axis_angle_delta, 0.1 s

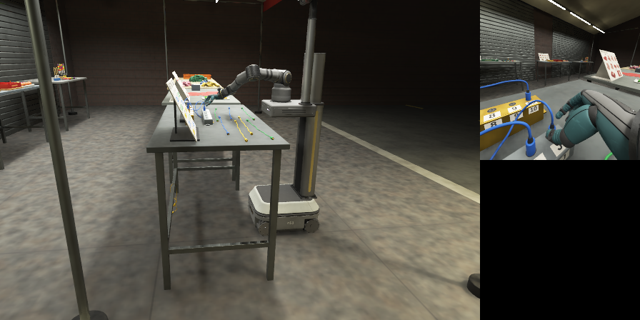R 571 -184 895, 66 24 -71, 47 -87 15, 13, tips 12 21 104, 13 58 105, 5 37 62. Base. Camera 682 2098 1203, -15 -94 -31, -99 15 2

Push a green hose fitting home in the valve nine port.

position: -2.5 1.2 6.2; rotation: 0.74 0.41 0.54 0.1; gripper: 1.3; thumb: 0.0 0.0 0.0; index: -0.1 0.0 0.1; middle: 0.0 0.0 0.0
base: 0.0 0.0 0.0
